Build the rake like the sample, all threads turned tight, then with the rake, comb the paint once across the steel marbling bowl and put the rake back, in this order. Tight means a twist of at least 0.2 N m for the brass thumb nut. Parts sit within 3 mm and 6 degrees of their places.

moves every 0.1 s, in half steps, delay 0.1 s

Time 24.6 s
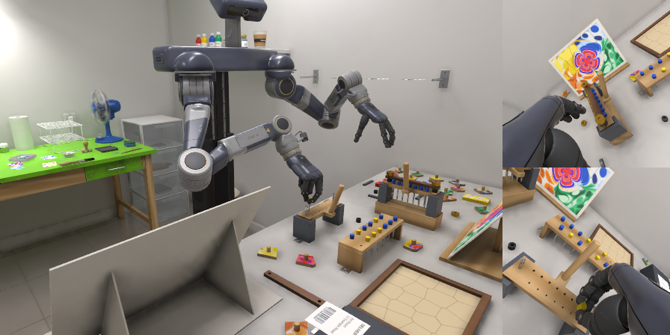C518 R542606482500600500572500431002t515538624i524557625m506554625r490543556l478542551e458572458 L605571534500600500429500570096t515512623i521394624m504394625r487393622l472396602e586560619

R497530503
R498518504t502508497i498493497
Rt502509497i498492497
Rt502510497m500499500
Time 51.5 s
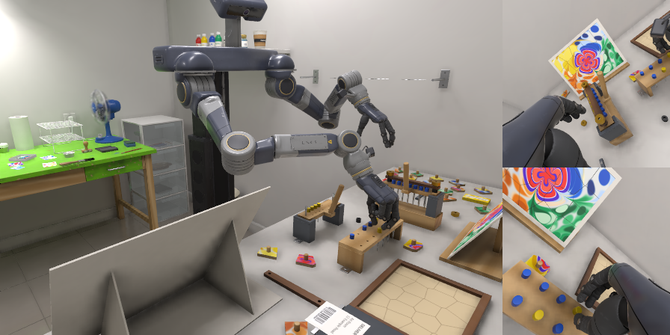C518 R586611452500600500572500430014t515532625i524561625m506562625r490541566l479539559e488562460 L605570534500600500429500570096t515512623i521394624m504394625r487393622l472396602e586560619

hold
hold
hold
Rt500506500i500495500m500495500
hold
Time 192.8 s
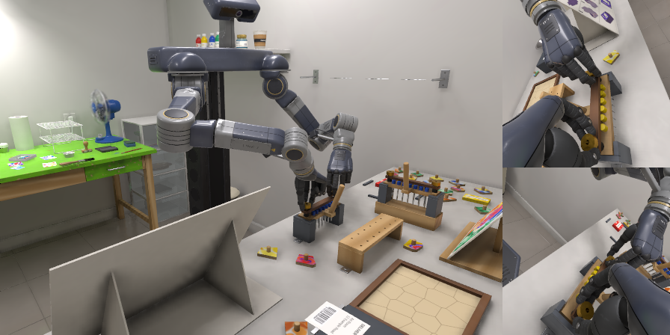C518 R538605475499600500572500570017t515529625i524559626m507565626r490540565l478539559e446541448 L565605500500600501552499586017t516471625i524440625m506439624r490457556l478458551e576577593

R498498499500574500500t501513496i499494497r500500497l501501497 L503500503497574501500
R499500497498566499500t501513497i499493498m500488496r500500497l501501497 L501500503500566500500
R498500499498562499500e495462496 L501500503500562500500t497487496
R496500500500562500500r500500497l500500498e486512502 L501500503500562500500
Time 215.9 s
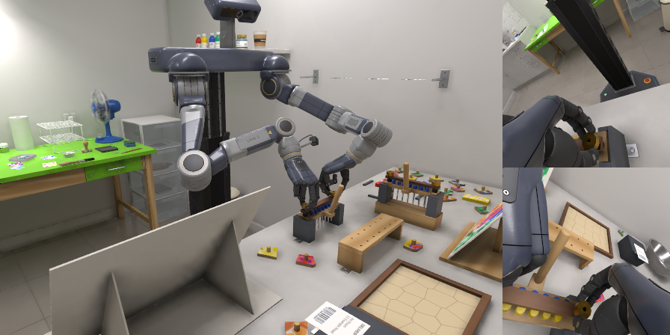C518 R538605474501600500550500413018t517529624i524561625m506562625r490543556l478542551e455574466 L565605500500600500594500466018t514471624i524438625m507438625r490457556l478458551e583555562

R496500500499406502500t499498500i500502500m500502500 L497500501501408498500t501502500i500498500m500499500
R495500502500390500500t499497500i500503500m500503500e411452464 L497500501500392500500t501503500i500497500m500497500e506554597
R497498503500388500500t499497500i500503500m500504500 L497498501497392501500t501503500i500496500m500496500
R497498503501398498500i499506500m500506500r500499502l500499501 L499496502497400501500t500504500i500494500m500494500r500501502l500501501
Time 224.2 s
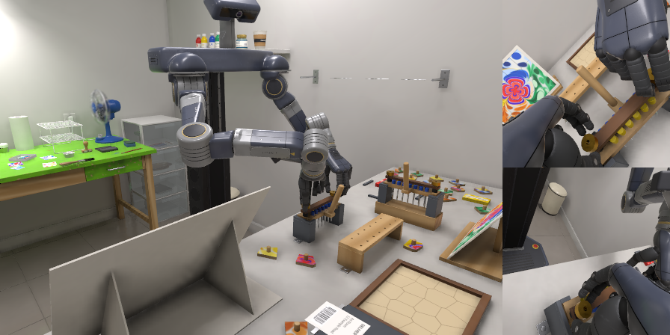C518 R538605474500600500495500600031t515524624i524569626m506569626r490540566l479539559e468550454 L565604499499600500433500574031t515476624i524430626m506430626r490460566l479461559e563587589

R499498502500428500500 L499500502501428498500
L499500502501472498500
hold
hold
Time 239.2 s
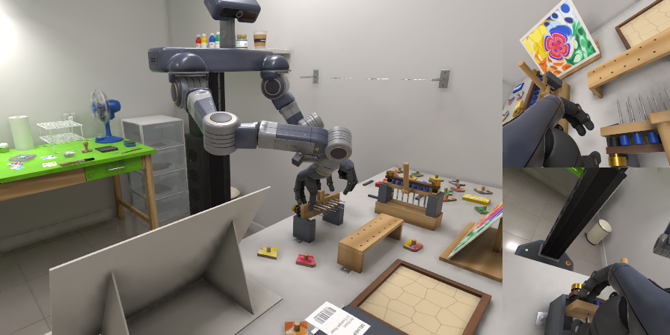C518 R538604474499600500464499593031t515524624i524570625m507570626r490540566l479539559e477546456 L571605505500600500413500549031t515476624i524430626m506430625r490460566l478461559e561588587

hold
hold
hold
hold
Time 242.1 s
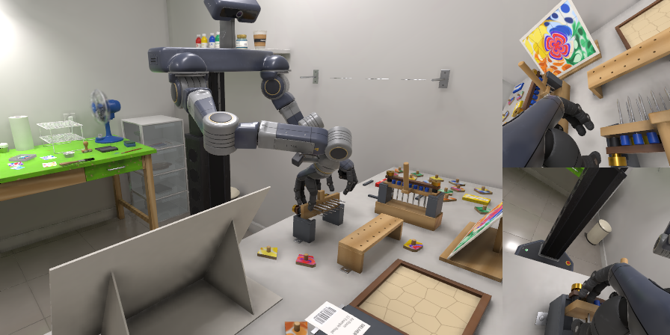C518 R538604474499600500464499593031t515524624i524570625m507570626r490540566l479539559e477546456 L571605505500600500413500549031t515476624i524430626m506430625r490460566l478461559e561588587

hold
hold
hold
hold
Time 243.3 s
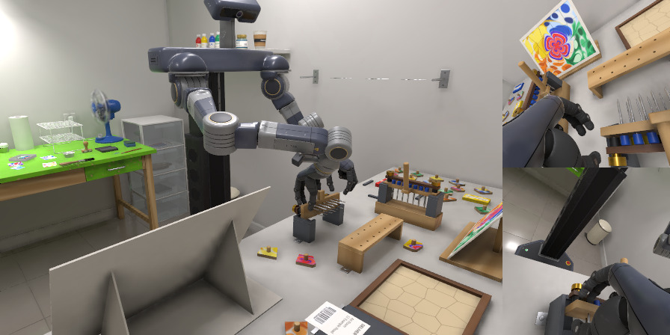C518 R538604474499600500464499593031t515524624i524570625m507570626r490540566l479539559e477546456 L571605505500600500413500549031t515476624i524430626m506430625r490460566l478461559e561588587

hold
hold
hold
hold
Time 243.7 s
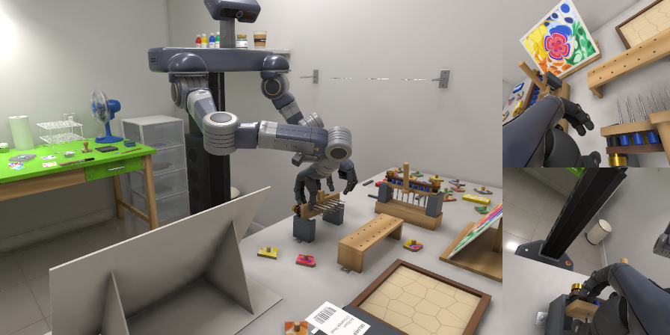C518 R538604474499600500464499593031t515524624i524570625m507570626r490540566l479539559e477546456 L571605505500600500413500549031t515476624i524430626m506430625r490460566l478461559e561588587

hold
hold
hold
hold
hold
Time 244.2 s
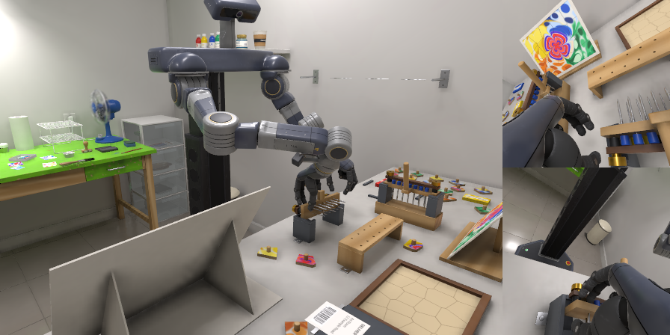C518 R538604474499600500464499593031t515524624i524570625m507570626r490540566l479539559e477546456 L571605505500600500413500549031t515476624i524430626m506430625r490460566l478461559e561588587

hold
hold
hold
hold
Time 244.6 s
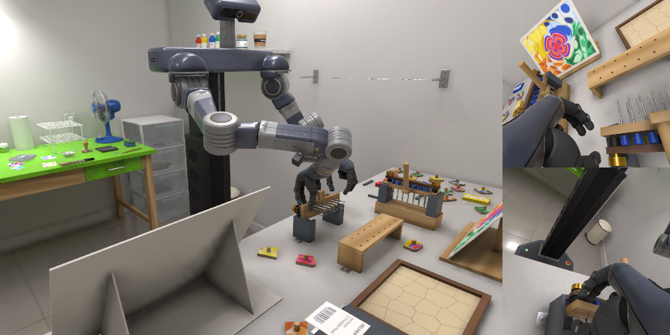C518 R538604474499600500464499593031t515524624i524570625m507570626r490540566l479539559e477546456 L571605505500600500413500549031t515476624i524430626m506430625r490460566l478461559e561588587

hold
hold
hold
hold
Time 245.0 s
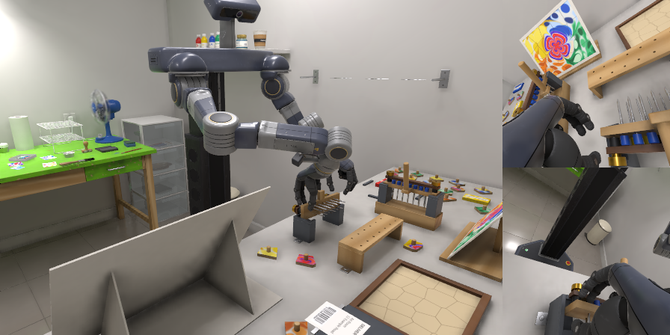C518 R538604474499600500464499593031t515524624i524570625m507570626r490540566l479539559e477546456 L571605505500600500413500549031t515476624i524430626m506430625r490460566l478461559e561588587

hold
hold
hold
hold
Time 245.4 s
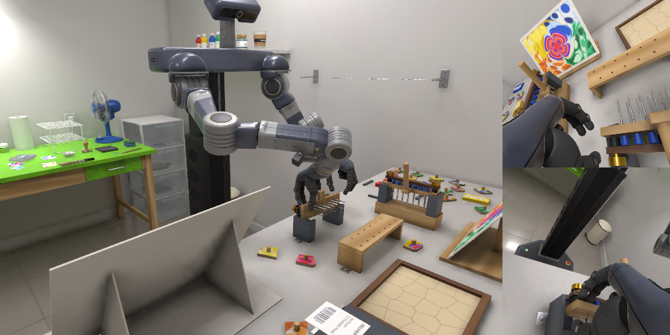C518 R538604474499600500464499593031t515524624i524570625m507570626r490540566l479539559e477546456 L571605505500600500413500549031t515476624i524430626m506430625r490460566l478461559e561588587

hold
hold
hold
hold
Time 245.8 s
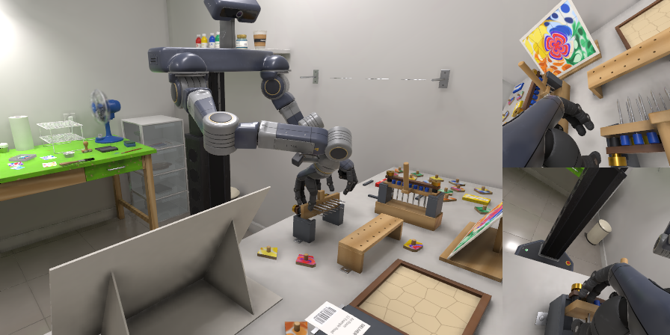C518 R538604474499600500464499593031t515524624i524570625m507570626r490540566l479539559e477546456 L571605505500600500413500549031t515476624i524430626m506430625r490460566l478461559e561588587

hold
hold
hold
hold
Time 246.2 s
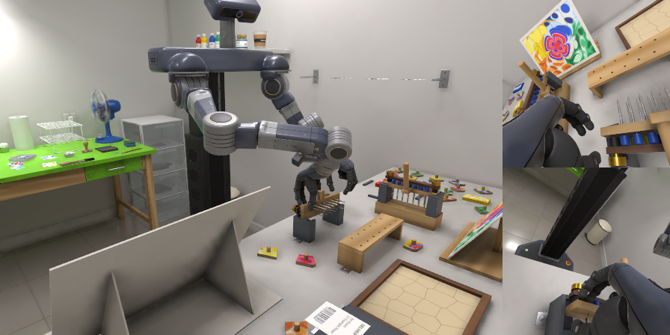C518 R538604474499600500464499593031t515524624i524570625m507570626r490540566l479539559e477546456 L571605505500600500413500549031t515476624i524430626m506430625r490460566l478461559e561588587

hold
hold
hold
hold
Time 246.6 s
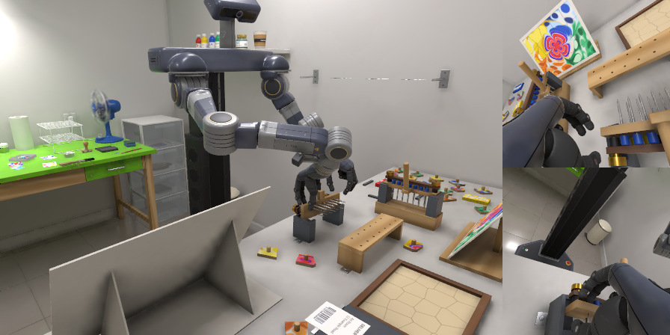C518 R538604474499600500464499593031t515524624i524570625m507570626r490540566l479539559e477546456 L571605505500600500413500549031t515476624i524430626m506430625r490460566l478461559e561588587

hold
hold
hold
hold
hold
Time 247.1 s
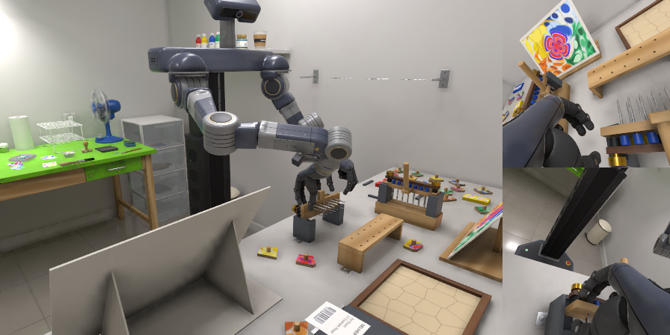C518 R538604474499600500464499593031t515524624i524570625m507570626r490540566l479539559e477546456 L571605505500600500413500549031t515476624i524430626m506430625r490460566l478461559e561588587

hold
hold
hold
hold
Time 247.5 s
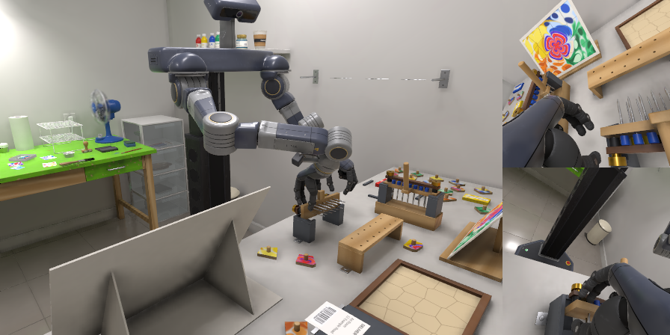C518 R538604474499600500464499593031t515524624i524570625m507570626r490540566l479539559e477546456 L571605505500600500413500549031t515476624i524430626m506430625r490460566l478461559e561588587

hold
hold
hold
hold
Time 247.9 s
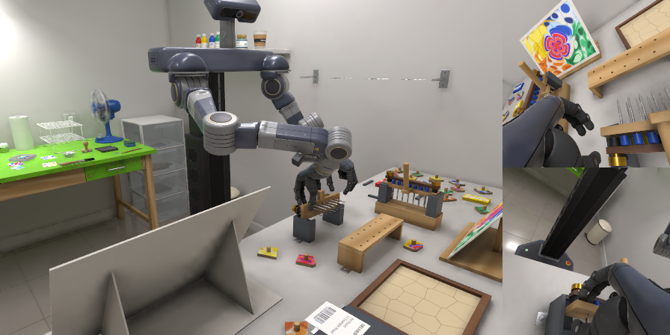C518 R538604474499600500464499593031t515524624i524570625m507570626r490540566l479539559e477546456 L571605505500600500413500549031t515476624i524430626m506430625r490460566l478461559e561588587

hold
hold
hold
hold
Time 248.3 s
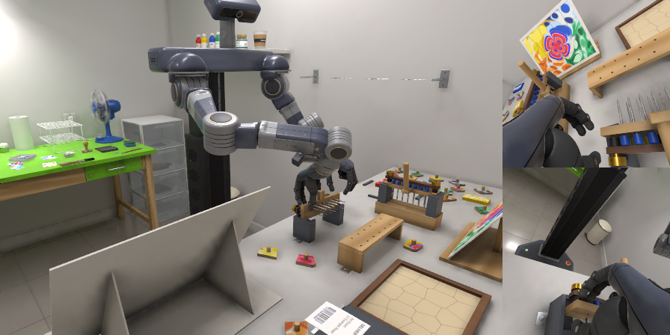C518 R538604474499600500464499593031t515524624i524570625m507570626r490540566l479539559e477546456 L571605505500600500413500549031t515476624i524430626m506430625r490460566l478461559e561588587

hold
hold
hold
hold
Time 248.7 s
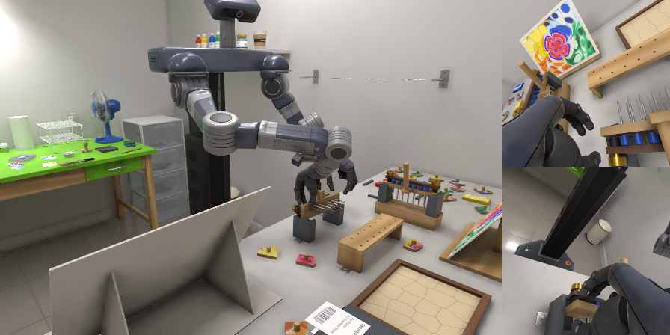C518 R538604474499600500464499593031t515524624i524570625m507570626r490540566l479539559e477546456 L571605505500600500413500549031t515476624i524430626m506430625r490460566l478461559e561588587

hold
hold
hold
hold
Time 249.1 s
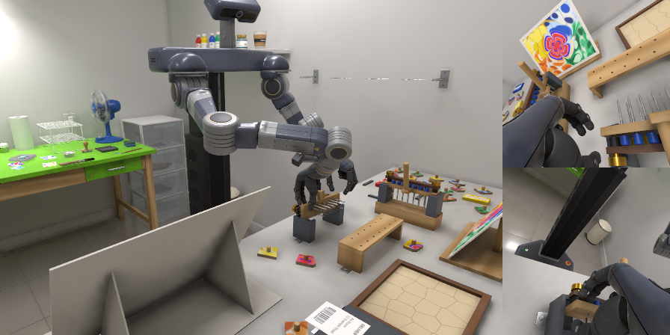C518 R538604474499600500464499593031t515524624i524570625m507570626r490540566l479539559e477546456 L571605505500600500413500549031t515476624i524430626m506430625r490460566l478461559e561588587

hold
hold
hold
hold
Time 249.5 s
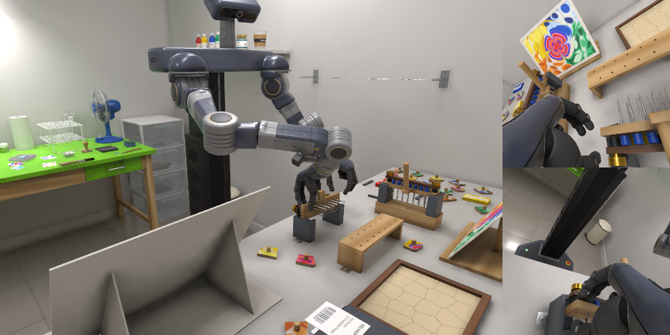C518 R538604474499600500464499593031t515524624i524570625m507570626r490540566l479539559e477546456 L571605505500600500413500549031t515476624i524430626m506430625r490460566l478461559e561588587

hold
hold
hold
hold
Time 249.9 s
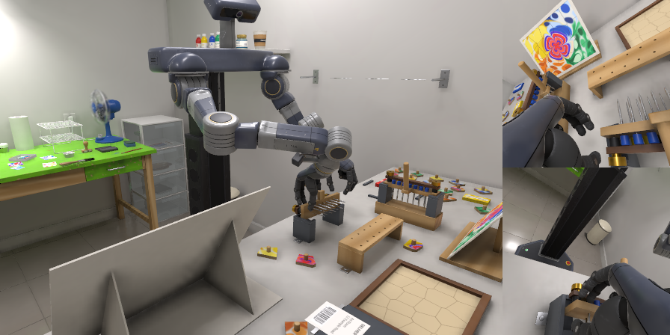C518 R538604474499600500464499593031t515524624i524570625m507570626r490540566l479539559e477546456 L571605505500600500413500549031t515476624i524430626m506430625r490460566l478461559e561588587

hold
hold
hold
hold
hold
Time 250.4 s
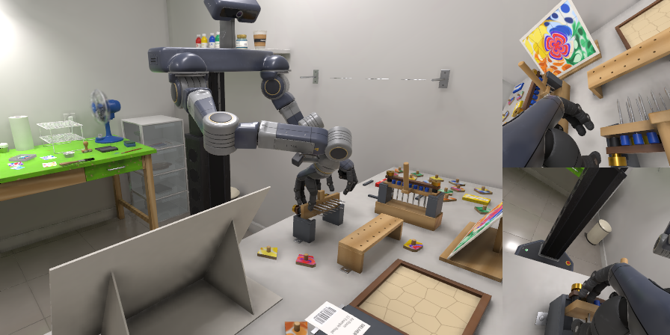C518 R538604474499600500464499593031t515524624i524570625m507570626r490540566l479539559e477546456 L571605505500600500413500549031t515476624i524430626m506430625r490460566l478461559e561588587

hold
hold
hold
hold
hold
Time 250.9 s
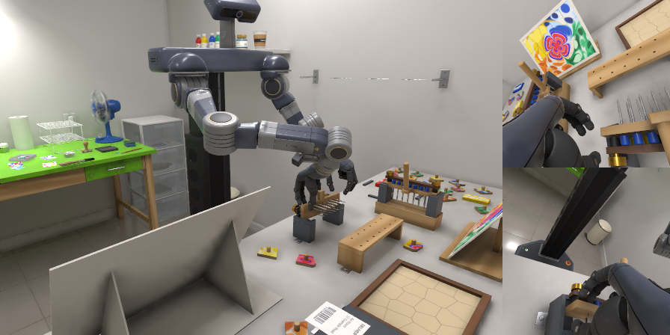C518 R538604474499600500464499593031t515524624i524570625m507570626r490540566l479539559e477546456 L571605505500600500413500549031t515476624i524430626m506430625r490460566l478461559e561588587

hold
R497498503
R496498505
hold
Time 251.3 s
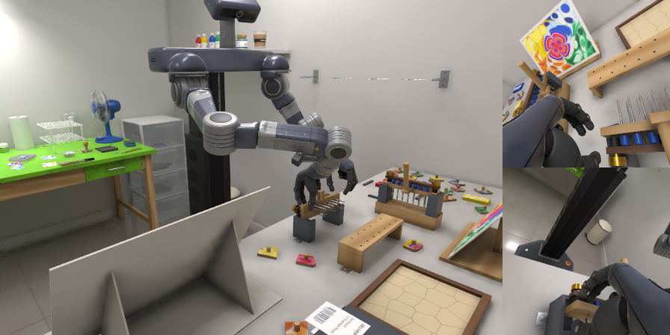C518 R538604474499600500464499593031t515524624i524570625m507570626r490540566l479539559e477546456 L571605505500600500413500549031t515476624i524430626m506430625r490460566l478461559e561588587

R496498505
R496498505
R496498505
hold
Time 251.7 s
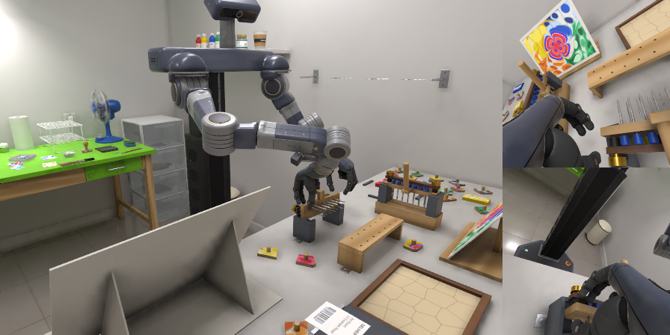C518 R537604475499600500464500593031t515524624i524570625m507570626r490540566l479539559e476546456 L571605505500600500413500549031t515476624i524430626m506430625r490460566l478461559e561588587

hold
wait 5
R498482504 L507488508
R497466503 L514478517e515492507
R497458501501502498500 L519470526
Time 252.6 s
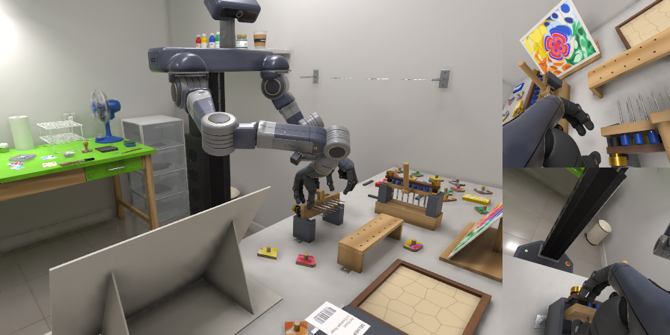C518 R537601475500600500464500593031t515524624i524570625m507570626r490540566l479539559e476545455 L572603506500600500413500548031t515476624i524430626m506430625r490460566l478461559e562588588

R497454501504506500500 L520468533
R492454503511512500500 L522466543
R489458504516518498500e476496489 L523466552
R488462503521524498500 L520464557
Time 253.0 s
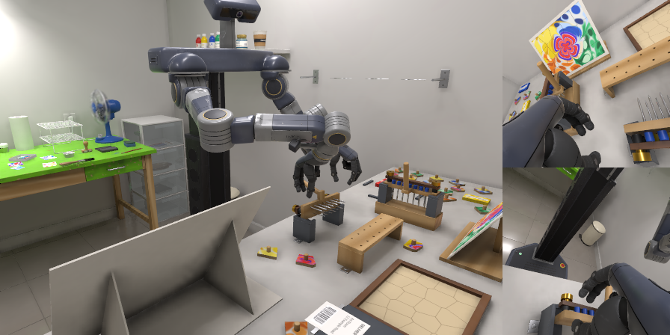C518 R536591476501600508472493596031t515524624i524570625m507570626r490540566l479539559e472543453 L578595516500600500413500549031t515476624i524430626m506430625r490460566l478461559e563588593

R488466503522526499500 L518466557
R485468504524526500500 L518472548
R487470505525528498500 L512478536
R489472506523528497500 L506486520
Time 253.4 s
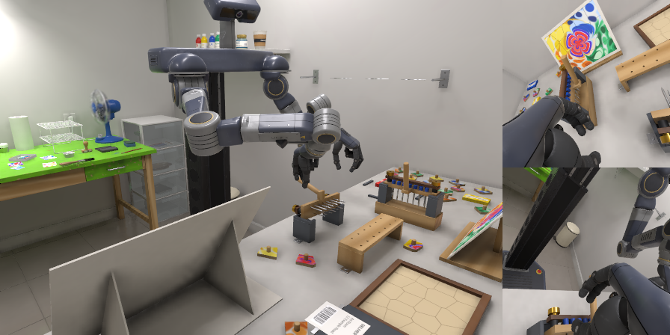C518 R534584477504597523489478597031t515524624i524570625m507570626r490540566l479539559e464547452 L581590525500600500413500549031t515476624i524430626m506430625r490460566l478461559e562588599

R488478508523526497500 L501496507
R489482510522526499500e462524502
R492488512522526499500e460528506 Le505494502
R493492515523526497500e460536510
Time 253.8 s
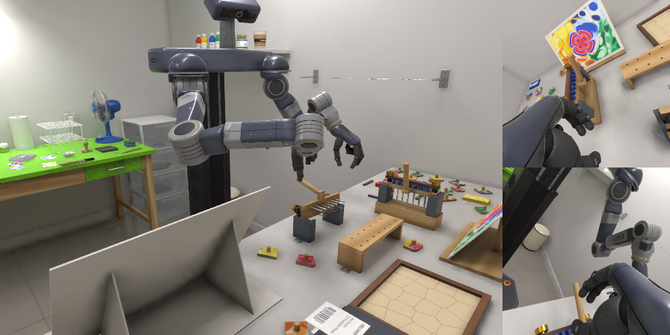C518 R532579479512591539510460591031t515524624i524570625m507570626r490540566l479539559e454553453 L582589527500600500413500549031t515476624i524430626m506430625r490460566l478461559e563588599

R493496516523528497500e458542516
R494500519524528500500e458542520
R495504520525526498500
R496508523523526497500
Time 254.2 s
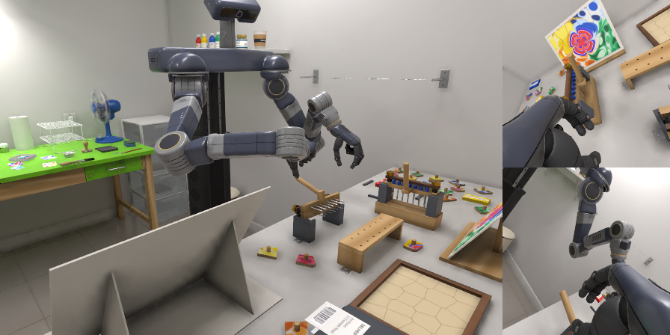C518 R532579483521584550525446580031t515524624i524570625m507570626r490540566l479539559e445563457 L582589527500600500413500549031t515476624i524430626m506430625r490460566l478461559e563587599

R498510523523526497500
R498512523522526499500
R497514525522526499500
R497514525523526497500e460548550
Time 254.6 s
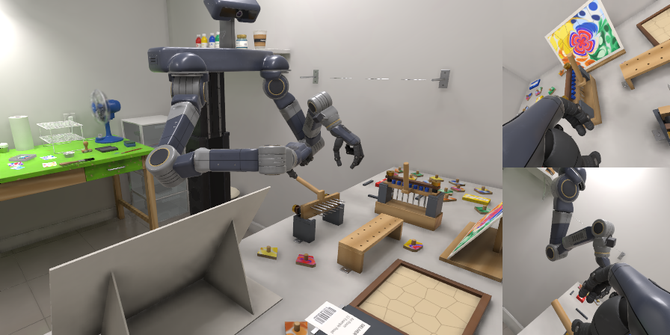C518 R532581488533574558539433563031t515524624i524570625m507570626r490540566l479539559e436574466 L582589527500600500413500549031t515476624i524430626m506430625r490460566l478461559e563587599

R497514525523528497500
R497514525522528499500
R498512528522526499500
R499512526521524498500
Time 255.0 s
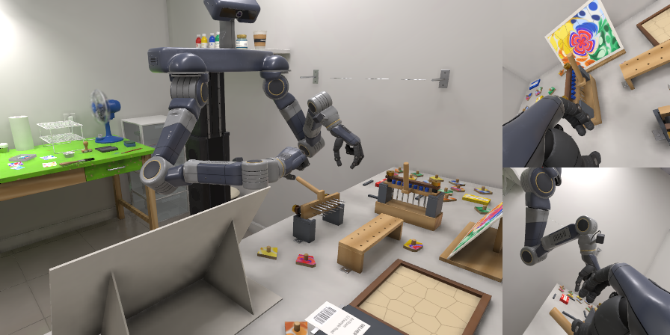C518 R532584494548562562550422538031t515524624i524570625m507570626r490540566l479539559e428585481 L582589527500600500413500549031t515476624i524430626m506430625r490460566l478461559e563587599

R498512523521522498500
R498510519516518498500
R499506513512514499500e490516542
R499502506e494504517
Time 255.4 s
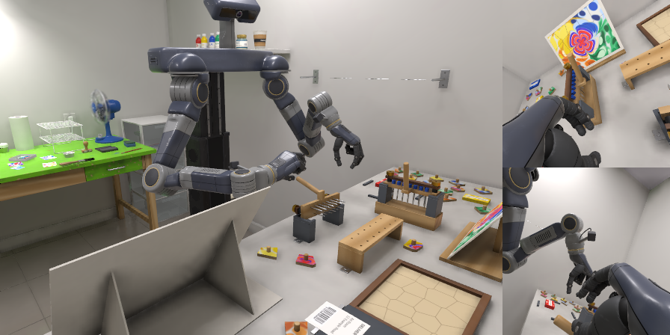C518 R533586498557554562553418522031t515524624i524570625m507570626r490540566l479539559e425591495 L582589527500600500413500549031t515476624i524430626m506430625r490460566l478461559e563587599

hold
hold
hold
hold
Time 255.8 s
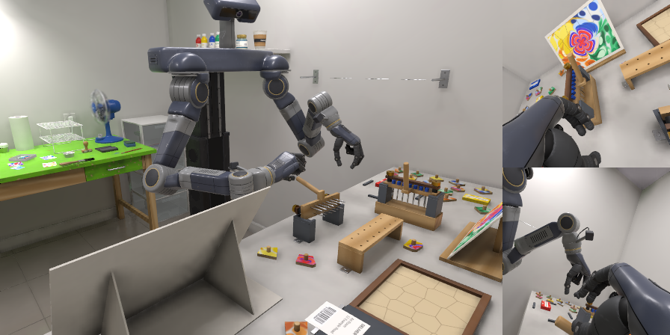C518 R533586498558553562553418520031t515524624i524570625m507570626r490540566l479539559e425591495 L582589527500600500413500549031t515476624i524430626m506430625r490460566l478461559e563587599

hold
hold
L499496502
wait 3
Rt504502500i500504500m500501500
Rt527514498i501523500m500512503r500500505l500500501
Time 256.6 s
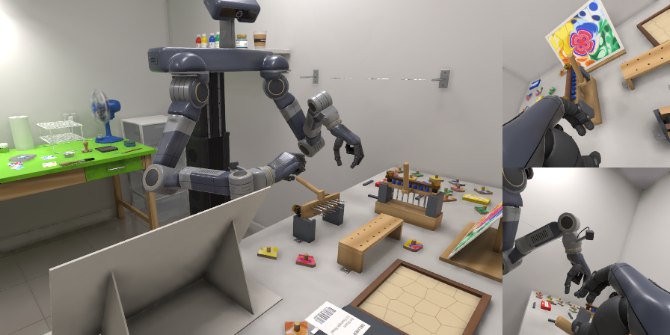C518 R533586498558553562553418520032t516524624i524571625m507570626r490540566l479539559e425591495 L582588527500600500413500549031t515476624i524430626m506430625r490460566l478461559e563587599

Rt547534486i502546493m500542502r498509535l500499513
Rt547552469i502562476m499560492r494552554l493521540
Rt522560457i501545476m498566475r492596530l483562538
Rt496550461i500524482m498542476r493589500l481579513
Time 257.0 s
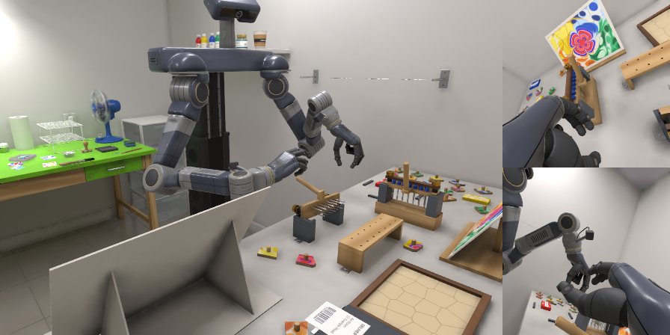C518 R533586498558553562553418520043t571574597i526633608m506632620r484588622l473560600e425591495 L582588527500600500413500549031t515476624i524430626m506430625r490460566l478461559e563587599

Rt490528477i500508492r499550482l485558491
Rt495509493i500501499l496518491
Rt499501500i499484510m500491506r502499500l498503497
Rt502497503i498460513m500467515r502481509l501493504
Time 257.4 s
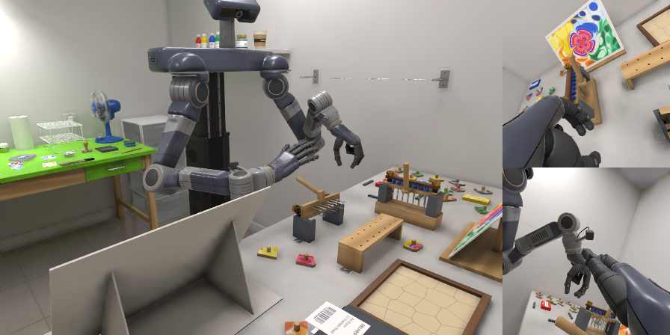C518 R533586498558553562553418520022t563600575i525630608m505645609r483636606l459614593e425591495 L582588527500600500413500549031t515476624i524430626m506430625r490460566l478461559e563587599

Rt503496503i497451504m500446510r503458509l505477506
Rt503496503i498460494m500451500r503450500l509461502
Rt501498501i499481493m500469494r502462492l507465496
Rt500498502i500493497l504478491
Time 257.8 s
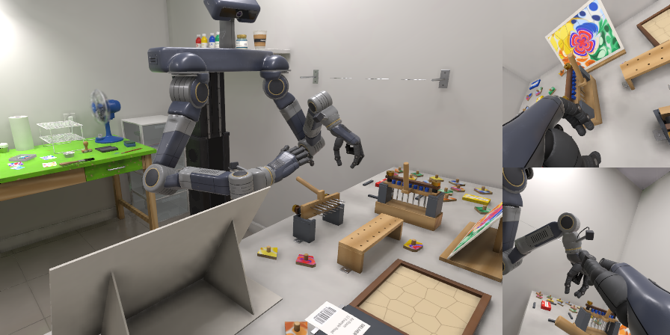C518 R533586498558553562553418520000t565597578i523583606m505591614r486584609l467577597e425591495 L582588527500600500413500549031t515476624i524430626m506430625r490460566l478461559e563587599

Ri500497498m500494497
Ri500498499
R503504508m500498498
R513514519
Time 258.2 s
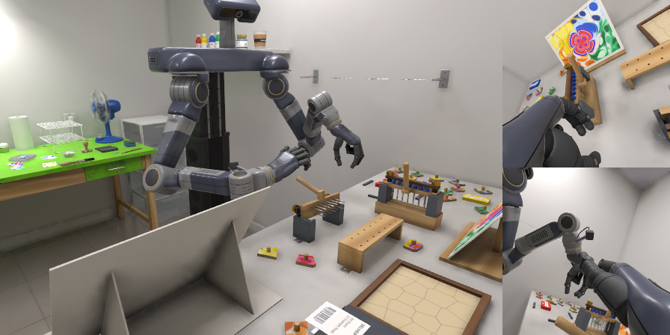C518 R533586498558553562553418520000t564596580i523580605m505585611r487579606l469568591e425592495 L582588527500600500413500549031t515476624i524430626m506430625r490460566l478461559e563587599

R525524531
R535534540
R537542545
R533546543e519510515
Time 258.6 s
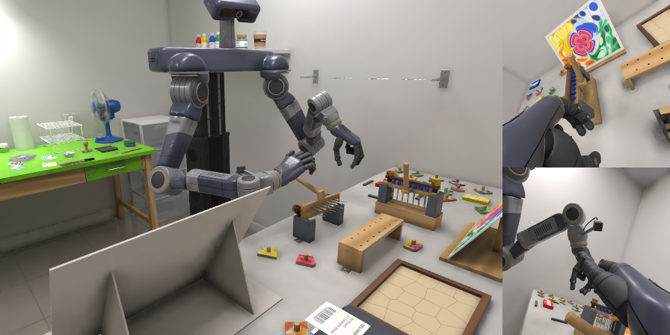C518 R541595507558553562553418520000t564595580i523580605m505584611r487579606l468568591e430594499 L582588527500600500413500549031t515476624i524430626m506430625r490460566l478461559e563587599

R526546536e517508512
R517542530e516508514
R513534524
R508526517
